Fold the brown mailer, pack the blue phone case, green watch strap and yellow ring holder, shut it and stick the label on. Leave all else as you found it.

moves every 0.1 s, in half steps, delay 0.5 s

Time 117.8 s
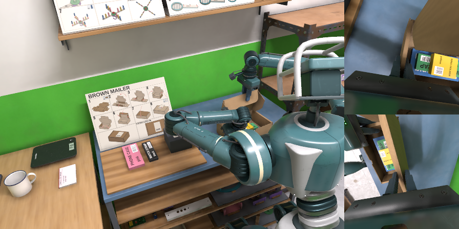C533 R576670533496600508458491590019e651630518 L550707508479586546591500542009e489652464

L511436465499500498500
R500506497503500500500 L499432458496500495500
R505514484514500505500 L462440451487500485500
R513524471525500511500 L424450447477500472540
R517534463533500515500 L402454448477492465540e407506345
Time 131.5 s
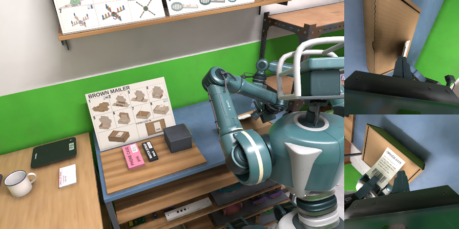C533 R585686537475591466527540588000e665645520 L583685516471571565471429564000e530612474

R498528497
R500526500
R500524500
hold
hold
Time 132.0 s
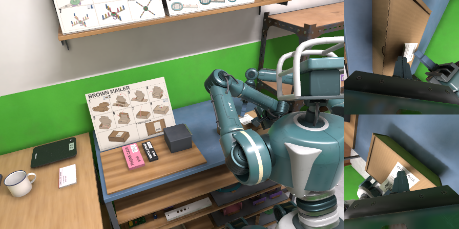C533 R572694530476591466527540587000e655648521 L583692515471570565471429564000e533616477

L500496503499500498511
L498494504499500498516
L496492508
L496494508
hold
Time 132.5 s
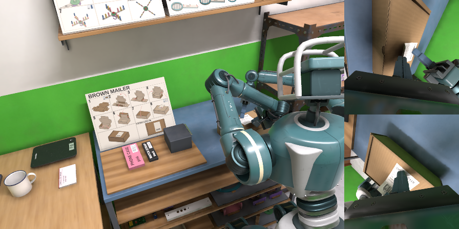C533 R572696530475591466527540587000e655650521 L583692515471570565472429564000e533616477

hold
L503498490497500500500
L509496479494500499500
L513494471492500496500
L513492471488500494500
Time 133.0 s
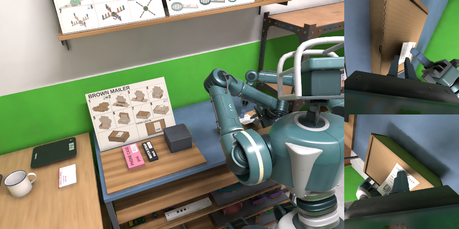C533 R572696530475591466527540587000e655650521 L583690515472571565471429565016e532615476

L513488473482500493500
L511488477480500493500
L507488480481500491500
L507490482485500493500
L506494491490500497500
